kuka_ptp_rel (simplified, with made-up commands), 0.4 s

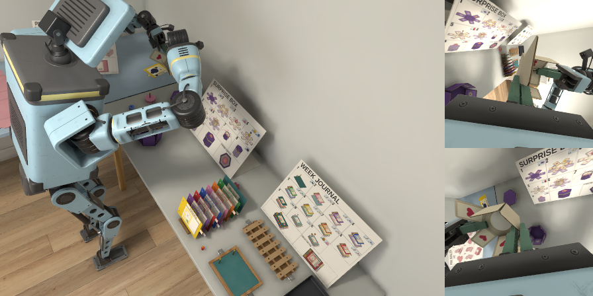R joints 123 29 -86 99 -82 74 72, 493 -34 437, 30 37 -88, 8 -93 -36, 7. L joints 99 49 -77 97 -42 48 16, 508 89 412, 7 -93 -36, -31 -37 88, 1. Torso joints 491. Base. Camera -120 -1046 1267, 46 49 -74, 82 -56 13

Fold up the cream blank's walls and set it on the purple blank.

R: PTP_REL {A1 -0.02, A2 0.00, A3 0.03, A4 0.00, A5 0.01, A6 0.01, A7 -0.17}
R: GRIP(0.0)
L: GRIP(0.3)
